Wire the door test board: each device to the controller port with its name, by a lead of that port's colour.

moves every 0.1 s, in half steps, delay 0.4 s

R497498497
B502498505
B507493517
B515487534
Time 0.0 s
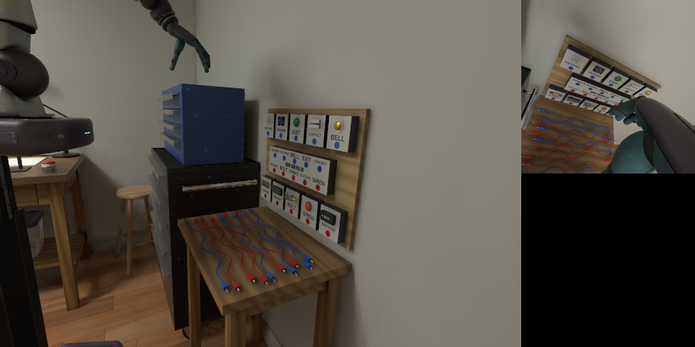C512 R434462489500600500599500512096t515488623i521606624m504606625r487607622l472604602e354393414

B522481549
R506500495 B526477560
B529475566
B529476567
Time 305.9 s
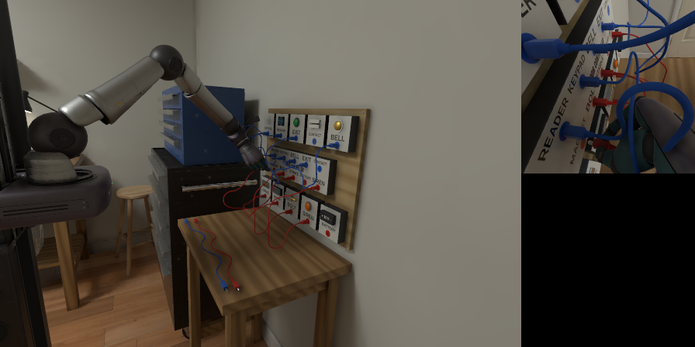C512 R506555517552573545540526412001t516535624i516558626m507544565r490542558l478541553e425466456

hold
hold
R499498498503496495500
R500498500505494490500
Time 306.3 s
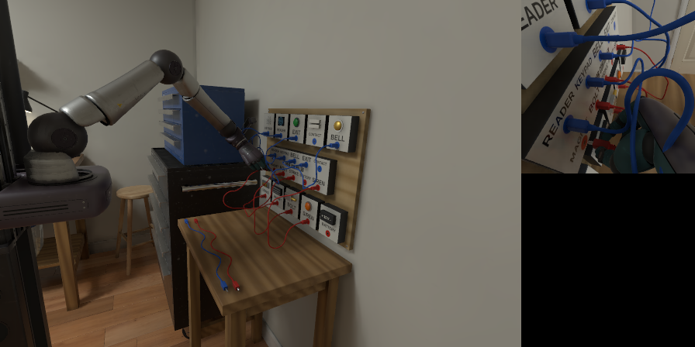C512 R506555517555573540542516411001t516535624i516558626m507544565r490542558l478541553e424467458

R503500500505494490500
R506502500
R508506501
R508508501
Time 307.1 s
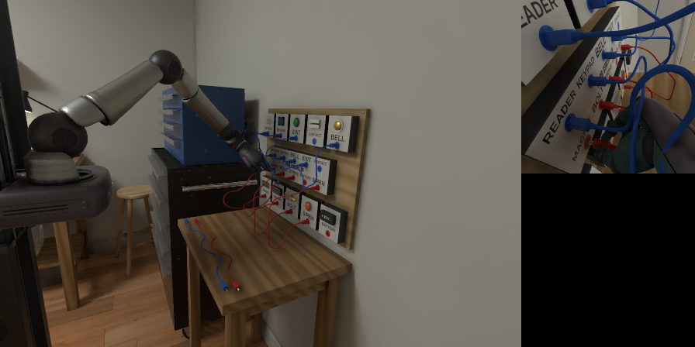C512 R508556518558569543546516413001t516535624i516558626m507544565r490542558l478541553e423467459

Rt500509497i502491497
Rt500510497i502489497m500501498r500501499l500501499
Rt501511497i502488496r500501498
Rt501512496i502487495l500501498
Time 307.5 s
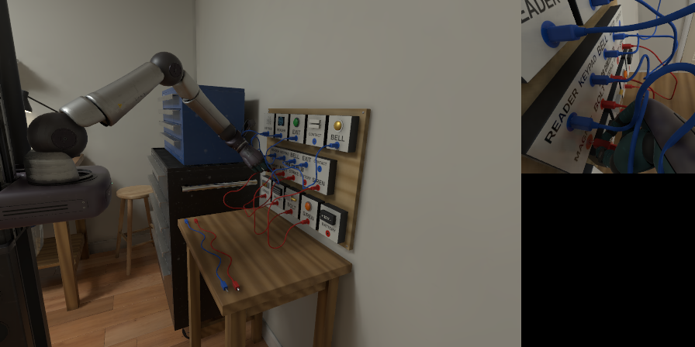C512 R508556518558570543546516412001t516535624i516558626m507544565r490542558l478541553e424468459

Rt501514495i502485494m500500499
R503496503t502520492i504479491
R505496506t503525490i505475489
R506496510
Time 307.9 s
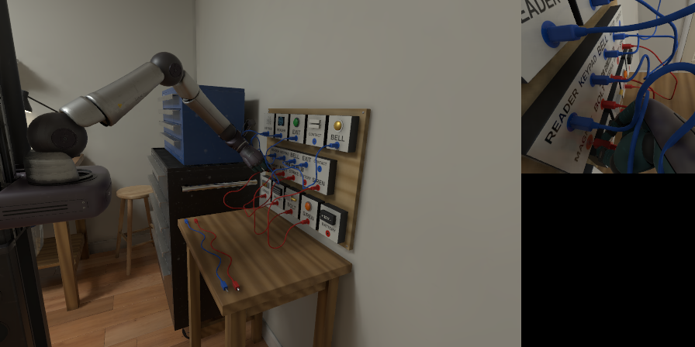C512 R508556518558570543545516412001t515536624i516558626m507545564r490543557l478542552e424468459

R509498513i505474488
R512498514t503524490
R513498515
R513500515
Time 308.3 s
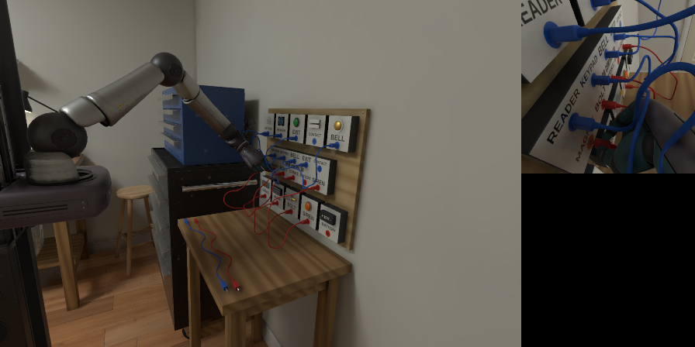C512 R509556519558570543545516412000t515537624i516558626m507545563r490543556l478542551e424469460

R513502515
hold
hold
hold
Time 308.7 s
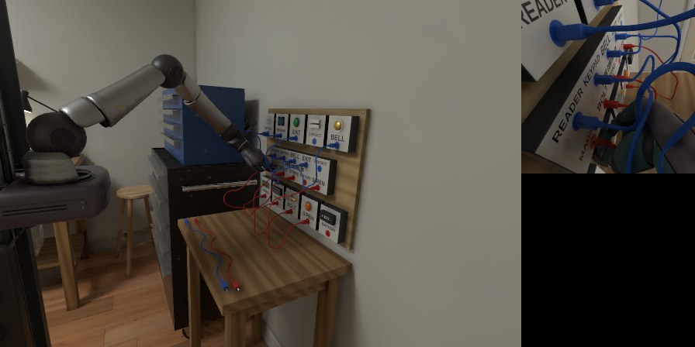C512 R509556520558570542545516412000t514538624i516558626m507545563r490543556l478542551e425470460

hold
R507500505
R503498497500500500500
R503498497
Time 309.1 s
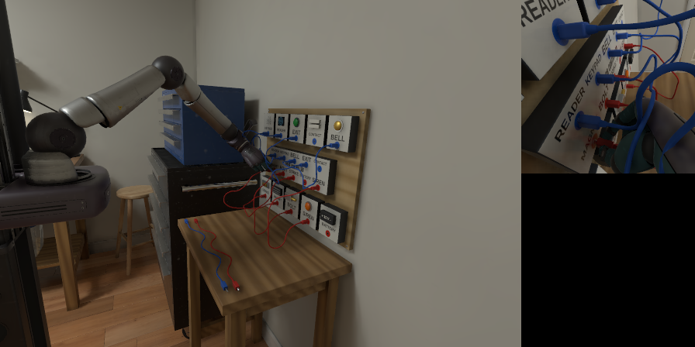C512 R510556520558570542545516412000t513538623i516559626m507545563r490543556l478542551e425471460

hold
R506498500
R508498503
R511498507
R513498510
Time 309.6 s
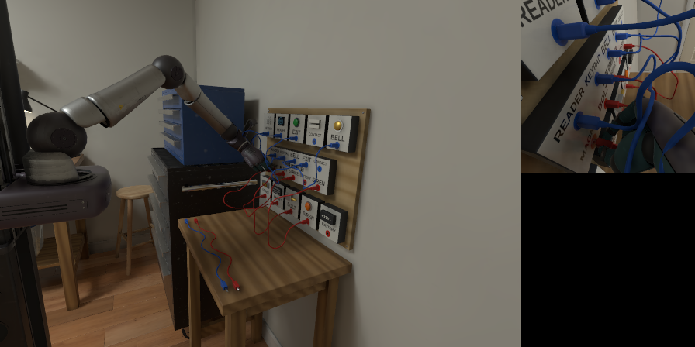C512 R509556520558570541544516412000t513538624i516559626m507545563r490543556l478542551e425470460

R518498511
R519498513
R519496513
hold
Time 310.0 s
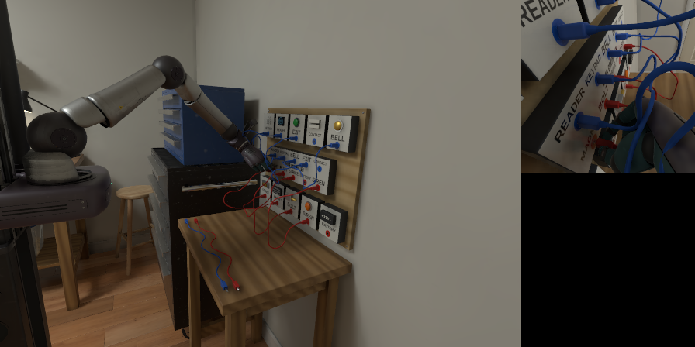C512 R510556520558570541544515412000t512538623i516559626m507545563r490543556l478542551e425471460

R515500514
R509506511
R509506511
hold
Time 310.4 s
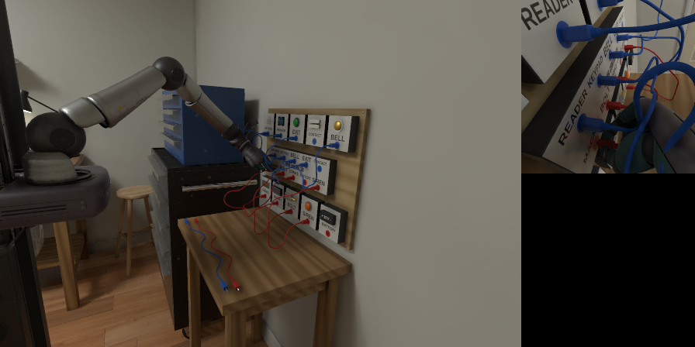C512 R511555520558570541544515411000t510539623i516559626m507545563r490543556l478542551e426472461

hold
hold
R504502505i505473488
R497498497500500500500t507515494i504480492m500500502r500499502l500499501
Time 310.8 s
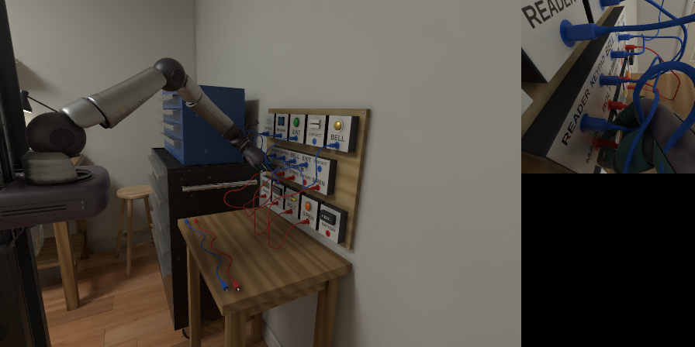C512 R511556521558570541544515411000t510539623i516559626m507545563r490543556l478542551e426472461

R487494490t505501499i501494497m500497505r500497504l501498505
R472490482t504492501i499504499m500499509r500498508
R450482472500502500500t503491501i497506499m500499509r500499507e468458490
R427476457500506500500t502491501i498506500m500499504r500500505
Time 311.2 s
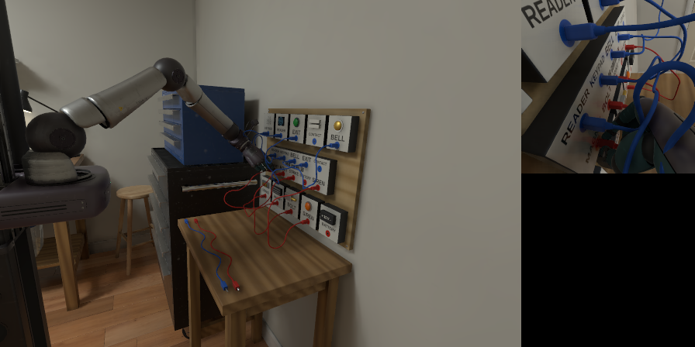C512 R511556520558570541544515411000t511538623i517559626m507545563r490543556l478542551e426472461

R406472446499512498500t501495500m500500502l500500502
R396474437499518498500t500499500i500501500m500501501r500500502
R388476430499522498500
R385480424499526498500l500500502
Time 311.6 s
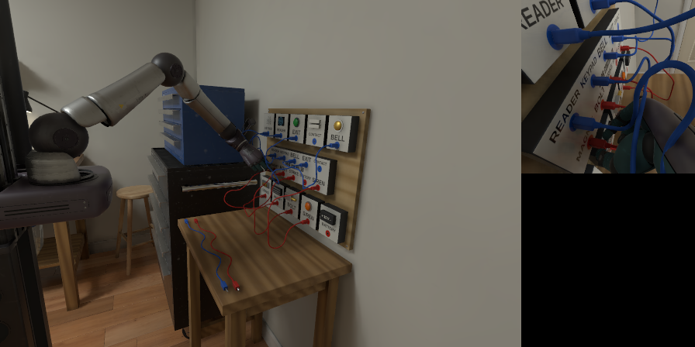C512 R505554517559570540543515411009t515530624i515564625m507543573r490540564l479540556e422466459

R384488417497530500500
R389498411496534498500
R398512406494538500500l500499501
R409526399494542500500e473488502
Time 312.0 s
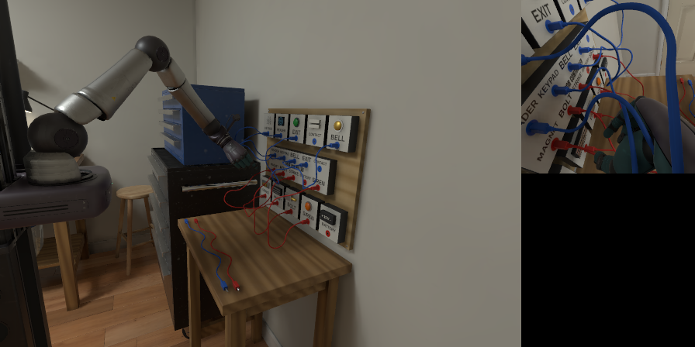C512 R488550507563570533533514407011t515529624i515565625m507544574r490540566l478540558e413456455

R425540393494546500500
R441548388494548500500l501500500
R461556383494548500500
R477560380496548501500
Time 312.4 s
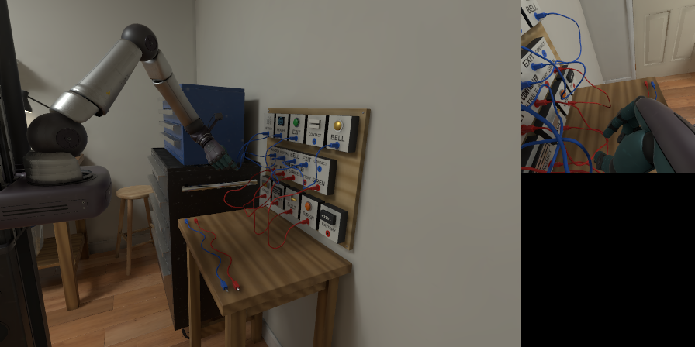C512 R471551492569570519515512402011t515529624i515565625m507544574r490540566l478539560e407451453

R492562377496550501500
R504564378496550501500
R512564379496548501500
R519564381496548501500
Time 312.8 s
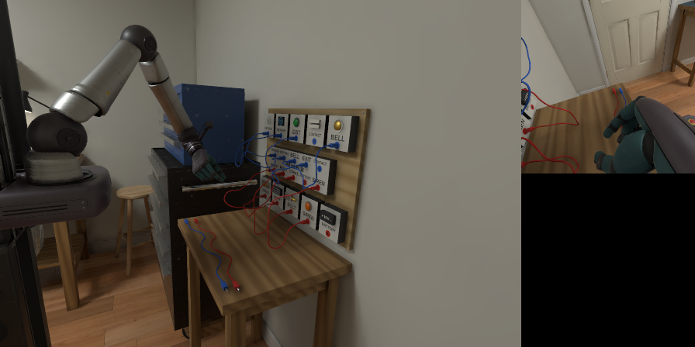C512 R463560473571570499489510401011t515529624i515565625m507544574r490540566l479539560e407452455

R525564381496546501500
R530564382496548501500e568552500
R536566385496548501500
R540566387497548503500
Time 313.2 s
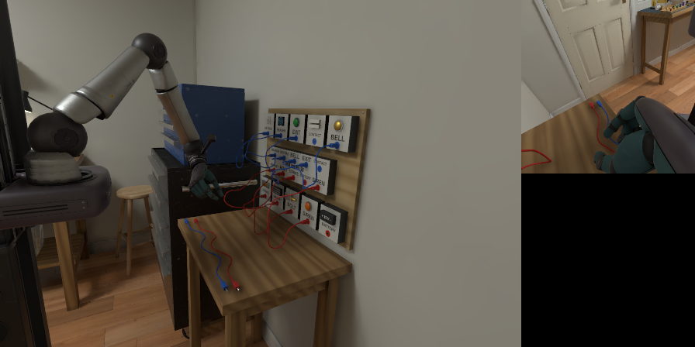C512 R465571453568570478462507408011t515529624i515565625m507544574r490540566l479539560e416458456

R547568392497548503500
R551566396495548504500
R556566402495546504500
R560566410497544503500
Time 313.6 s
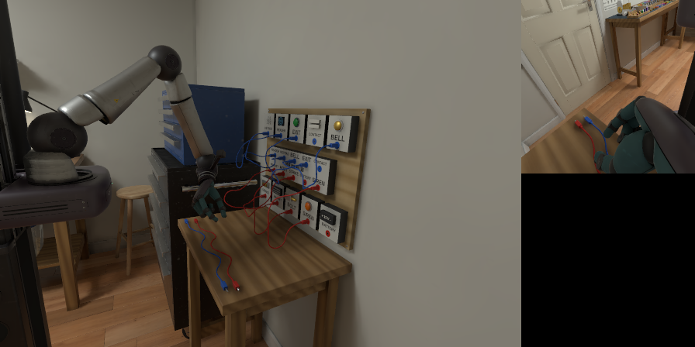C512 R470581434559570459439505421011t515529624i515565625m507544574r490540566l479539560e427467455

R556564421498538501500
R549560431498530501500
R537552448500520503500
R526544462501512502500e540552463
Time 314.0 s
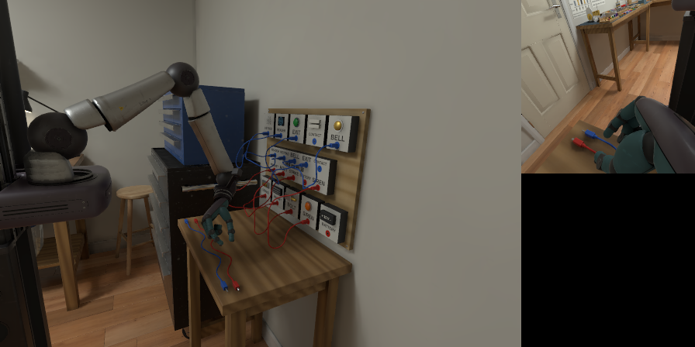C512 R477591420546569445422502437011t515529624i515565625m507544574r490540566l479539560e438476451

R513528478500506500500e526532469
R507514489e516518481
hold
hold
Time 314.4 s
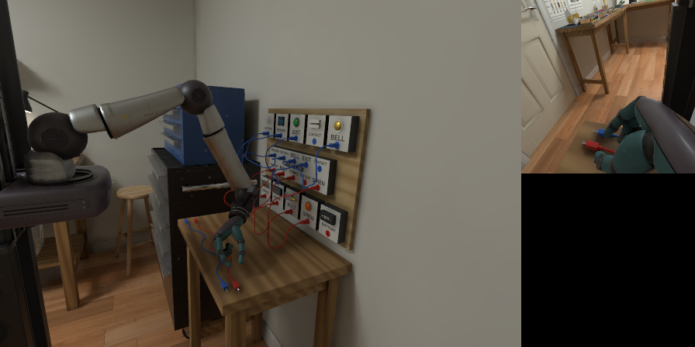C512 R485601408535569437413500451011t515529624i515565625m507544574r490540566l479539560e450491443

R499500498
hold
R497504487
R494512468501502502500
R492520460
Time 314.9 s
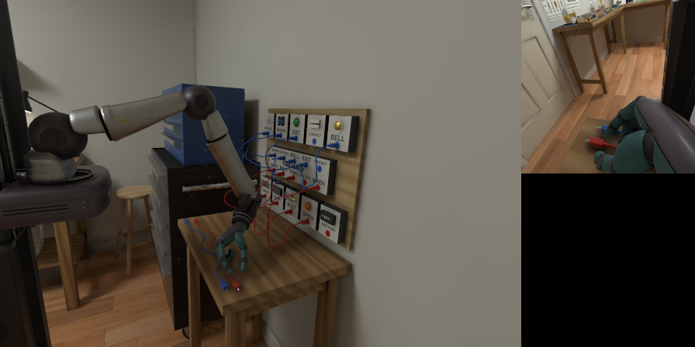C512 R486603407535569437412500452011t515529624i515565625m507544574r490540566l479539560e452493441

R495528467
R497530481
R499526493
R499518496
hold
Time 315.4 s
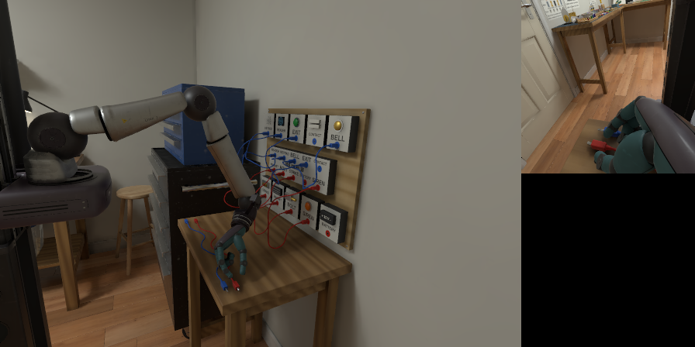C512 R485605403534570437412500453011t515529624i515565625m507544574r490540566l479539560e454494439

hold
hold
Rt499504500i500497500
hold
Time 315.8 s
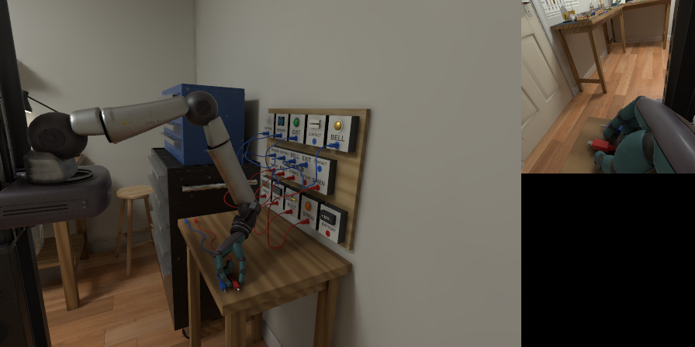C512 R485610401533570437412500453010t516529624i515565625m507544574r490540566l479539560e454497438

hold
Rt498504500i500497500
Rt498504500i500497500
Rt498504500i500497500
Rt498505500i500496501
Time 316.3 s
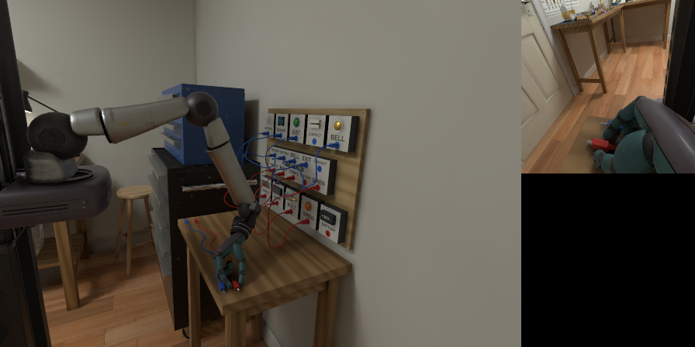C512 R485610401534570437412500453007t517531624i516563625m507544574r490540566l479539560e455497438

Rt498506499i500496500
Rt498502499
Rt499509497i501493497m500500499r500500499l500500499
Rt500516494i502485494m500500497r500500497l500500497
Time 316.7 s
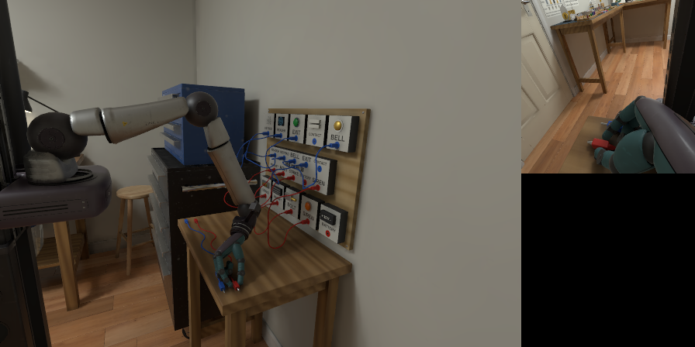C512 R485610401534570437412500453003t517534625i516560625m507544574r490540566l479539560e454497438

Rt501522491i504480491
R499498498m500500497r500500497
R499480498502498499500t501521492m500500497r500500497l501501498
R502458499503494497500m500500497l501501498
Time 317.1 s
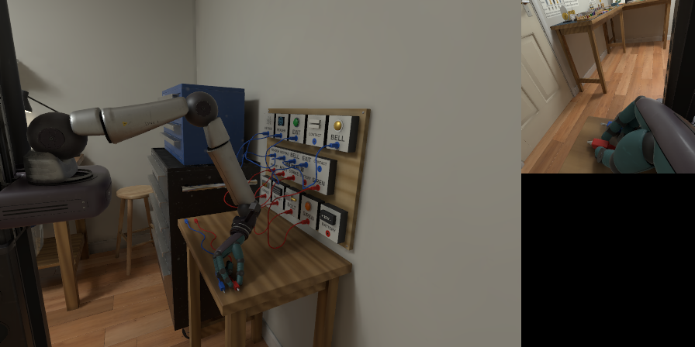C512 R485610401534570436412500453001t517535625i516558625m507544574r490540566l479539559e455497438

R507440499506484495500t502513496i499486495m500500497r500500497l501501498
R510436499509476492500t503508498i498491497m500500497r500500497l500500498
R516440500512466492500m500500497l500500498
R520446502515462493500i500491497m500500497r500501497l500500498
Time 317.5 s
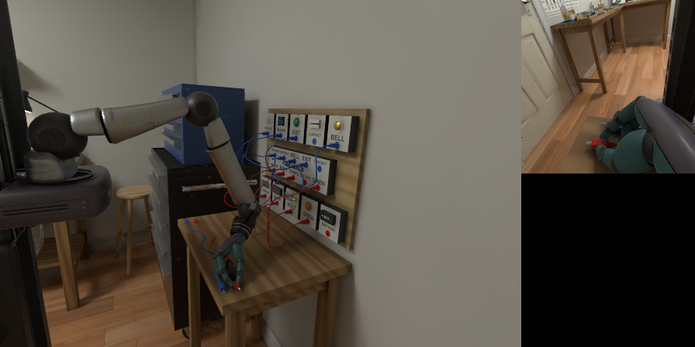C512 R485608401534570437412500453000t515537624i520558625m507544570r490540562l479540556e454495438

R524452506518458493500t502510497m500500497l500501498e462424498
R526458509520456496500e462428493
R530460514521456497500
R533460517523456499500m500501499r499501499l500501499
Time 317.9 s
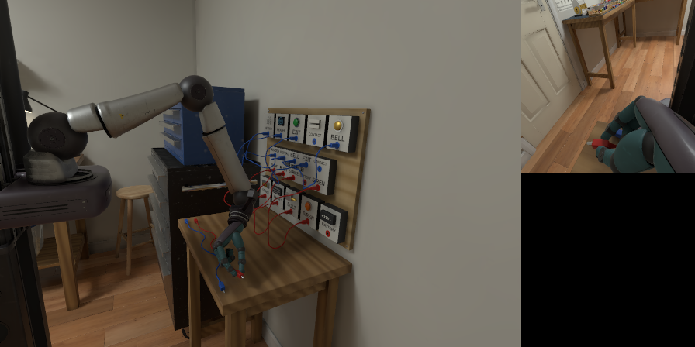C512 R487599401545571446419506441000t516536624i517558625m507544566r490540559l479540553e449482438

R538460520521456500500
R539462522521456500500
R542462525520456502500r500501499
R543462526520456502500
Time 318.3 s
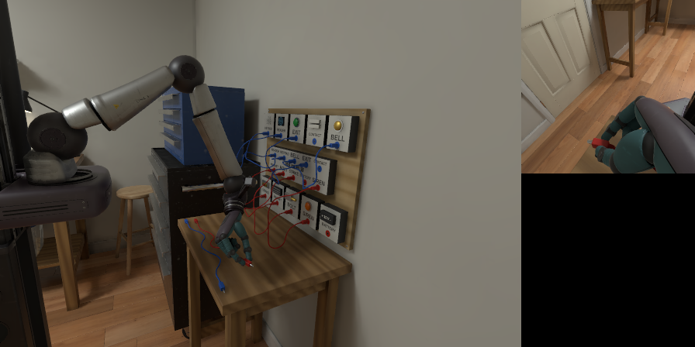C512 R493592404557575467436515425000t517536624i516558625m507544564r490541557l479541552e443470436

R547462528520456502500
R549462529518454500500
R551464532519454497500
R553466534519454497500
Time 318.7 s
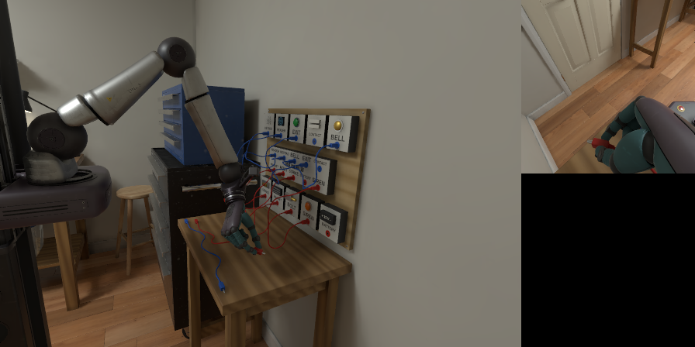C512 R500586409562578491456525414001t517536624i516558625m507545563r490542556l478542551e439462430

R554468535519456494500
R557470536519456494500
R559474539520456493500
R564480538521456490500
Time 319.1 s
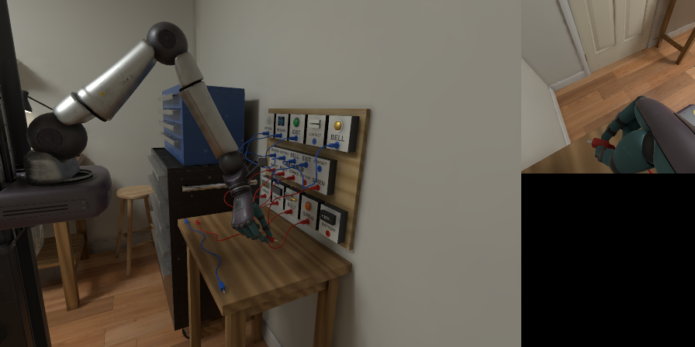C512 R508581415562577515479534408001t517536624i516558625m507545563r490542556l478542551e436456423

R570492535522456492500t502511497r500501500
R576506530522456492500
R588526517523458493500t502513496i502488496
R599544505522460495500t502514495i502486495
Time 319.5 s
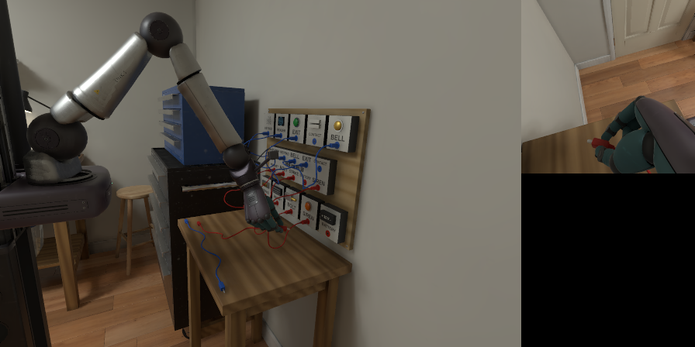C512 R517576422558573537502544410001t517536624i516558625m507545563r490542556l478542551e437455417

R605556500520464496500t502516494i503484494
R602560505519470497500t502518493i503482492
R582552519514480498500t501520492i503480491
R558540537509488498500
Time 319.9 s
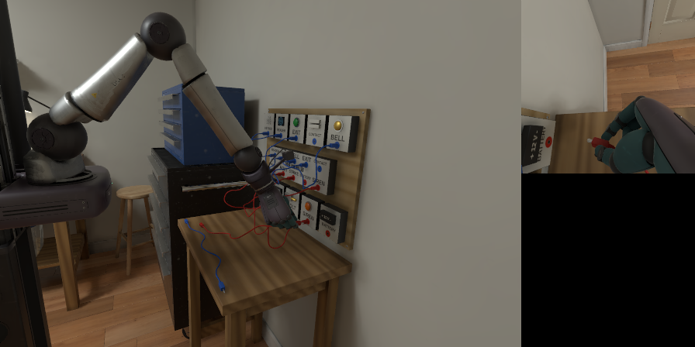C512 R530578428548565559525554420000t518536625i516558626m507545563r490543556l478542551e445463402

R535526547504494499500
R519516547
R507508533t500513495i502486495
Rt499508497i501491497r500500499
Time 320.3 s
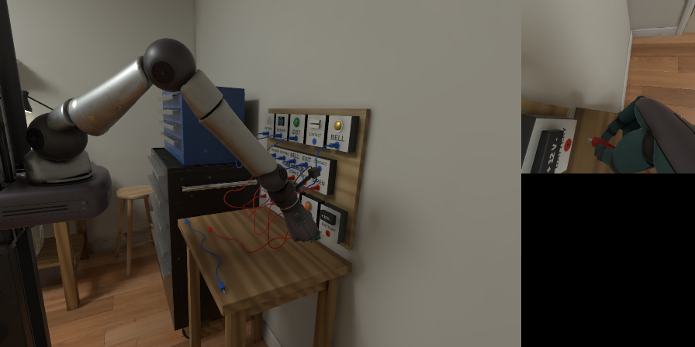C512 R545586430539558571538560430000t518537624i516558625m507545563r490543556l478542551e454483383

hold
hold
hold
hold
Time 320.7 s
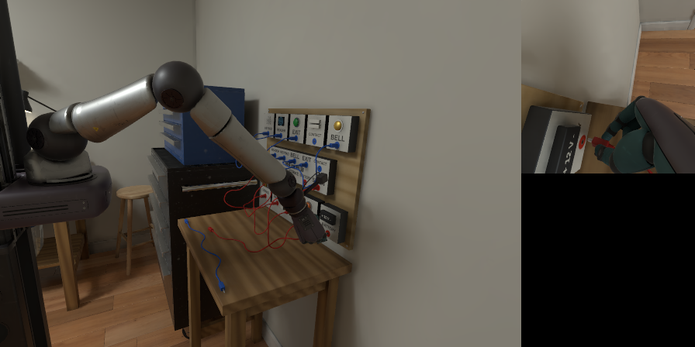C512 R549589437538558573540561431000t518537624i516558625m507545563r490543556l478542551e456487385

hold
R498498501
R497498503
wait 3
R501500502500496500500
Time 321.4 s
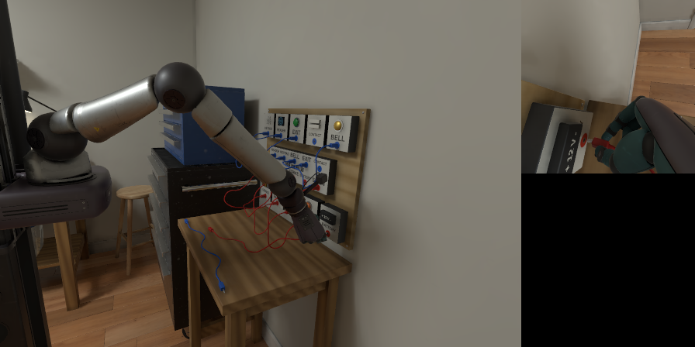C512 R548590437538558573539561431001t517536624i516558625m507545563r490543555l478542551e456487386

R505500503500494503500
R508502503
R507504505
R507506505
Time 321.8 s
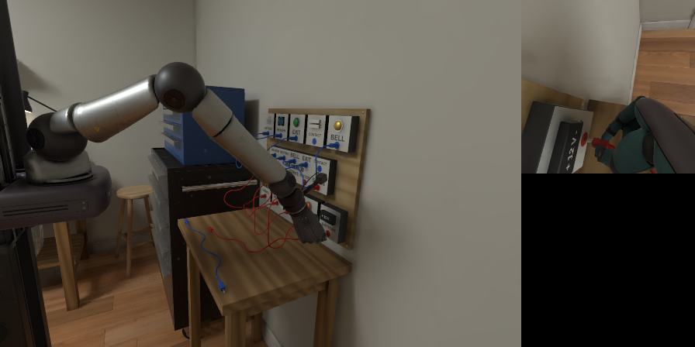C512 R548590437537558573540561431001t517536624i516558625m507545563r490543555l478542551e456488386

R505506506
R505504506
R504500505
R502496506
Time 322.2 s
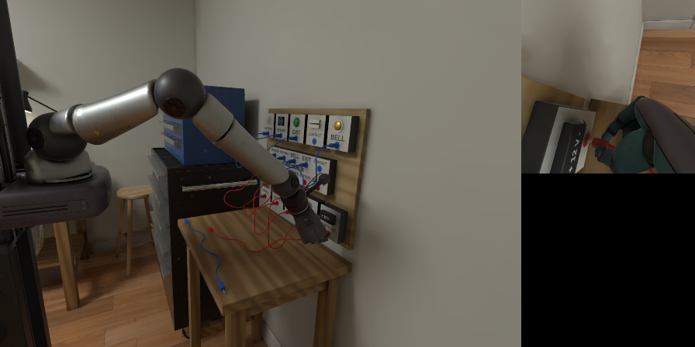C512 R550590438535558573540561432001t517536624i516558625m507545563r490543555l478542551e457491384

R501496504
Rt501511497i502489496
Rt501513496i502487495
Rt502515495i503485494
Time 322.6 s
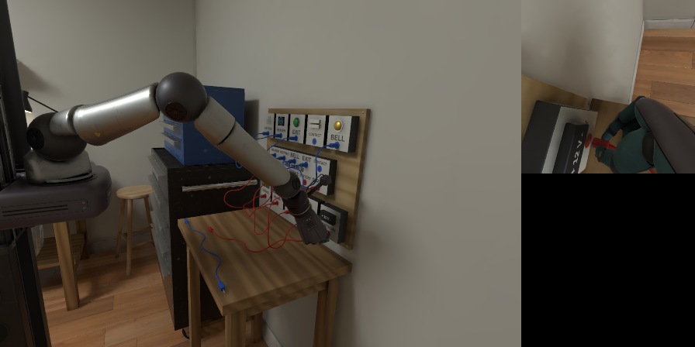C512 R551591439535558573540561432001t517536624i516558625m507545563r490543555l478542551e458492384

Rt502517494i503483493
R501498504t502524491i504477490
R504496507t502524490i504477489
R506494510i504476489
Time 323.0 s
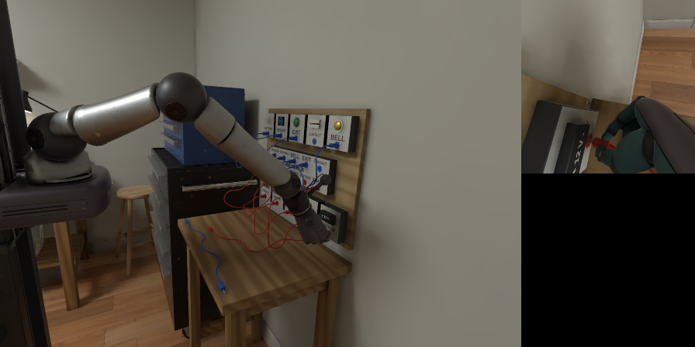C512 R551591439535558573540561432000t517536624i516558625m507545563r490543555l478542551e458492384

R510494515
R511494516
R513494518
R511494519
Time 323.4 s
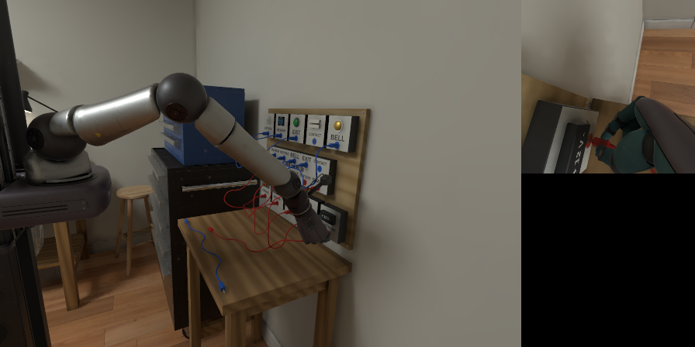C512 R551591439535558573540561432000t517537624i517558625m507545563r490543555l478542551e458493384

R508496519t504523491
R507496518
hold
hold
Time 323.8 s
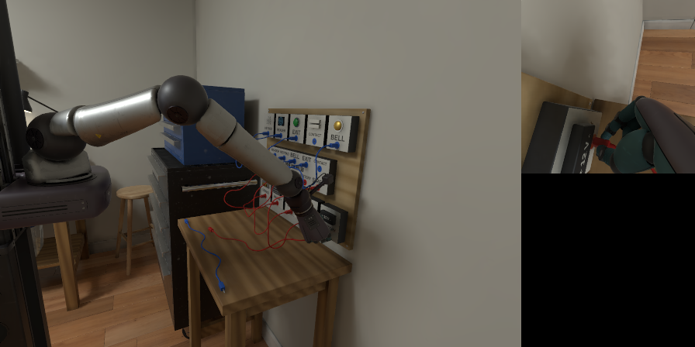C512 R552591440535559573540561432000t516538624i517558625m507545563r490543555l478542551e458494385

Rt506523490
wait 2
R501498507t503512496i501487495
R497498500500500500500t499500500i500499500
R485494492500498500500t500498500i500502500e493482495
R469488485500496500500t500496500i501504500
R447476472496490498500t500493500i500505500m500500502r500499502l500499501
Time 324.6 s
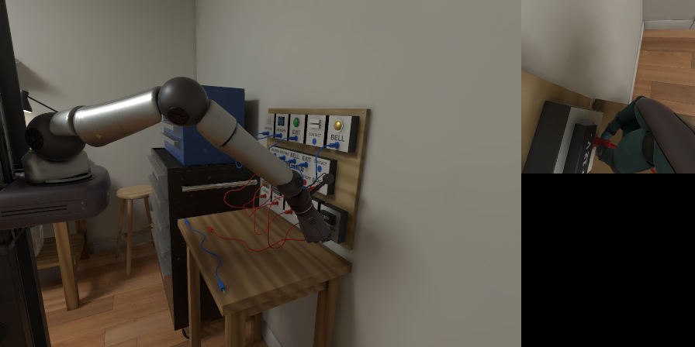C512 R553591440535559573539561431000t516538624i517558625m507545563r490543555l478542551e458494386

R429462460495482497500i499504499m500499507r500498506l501497503
R418450454489472496500i498503499m500498507r500499504l500499504
R417446452488462495500i499500500m499499508r500497504l500499503
R418444457485456495500m499500502r500499505l500501504
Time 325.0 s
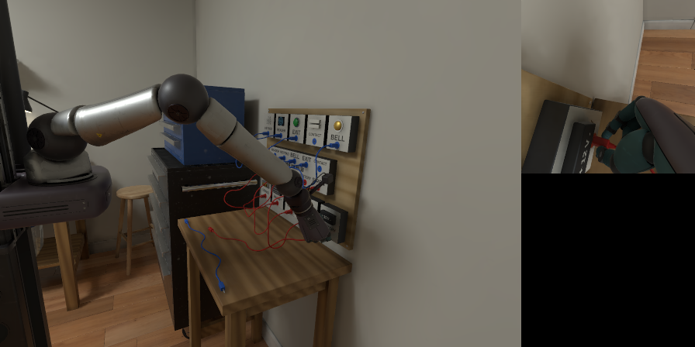C512 R550590439534559573540561432004t516535624i517563626m507545563r490543556l478542551e457490384

R422446461484452493500m500500502l501499505
R423450468482452494500m500500502
R424454473484452493500r500500502
R422460480484452493500m500500502
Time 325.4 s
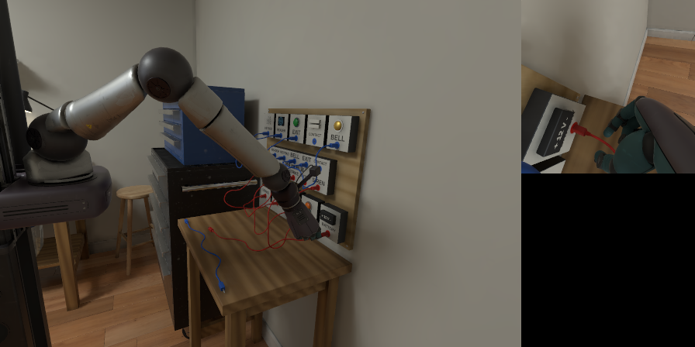C512 R538583432524563574552556436010t515529624i515566625m506543571r490540561l478540555e449480373

R422466485484452490500r500500501
R418474494485452489500e453484454
R418484502487452488500
R417492513488452486500
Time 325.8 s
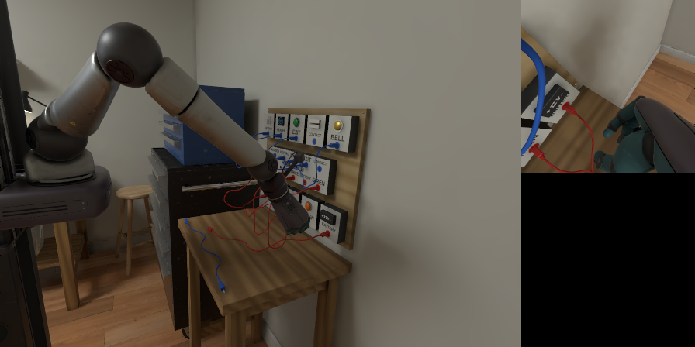C512 R525575427507569572569548447010t515529624i516565626m506543573r490540565l479539559e439476360

R416500525490452485500
R415510536493452482500
R414518547497452481500
R412528557502452480500
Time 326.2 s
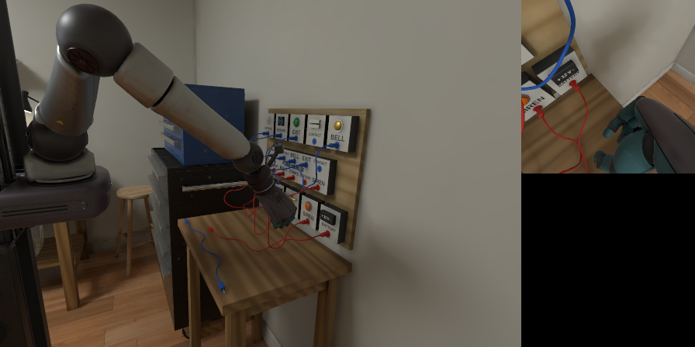C512 R512572425493575566584539463010t515529624i516565626m507543574r490540566l479539559e432473353

R416534564506454482500e517484533
R418536567508458485500e525498529
R427536565510462487500e521550482
R428536564512464487500e515604440
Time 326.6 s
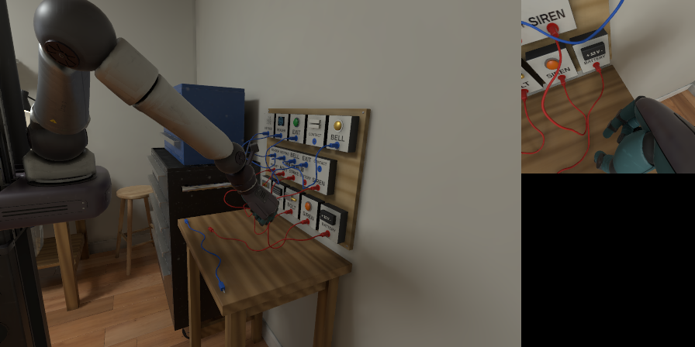C512 R498574431484579559595529486010t515529624i516565626m507543574r490540566l479539559e430473352

R428540570517464486500e515638429
R424544578520460486500e517646440
R419550587522458486500e524644464
R416554590521456487500
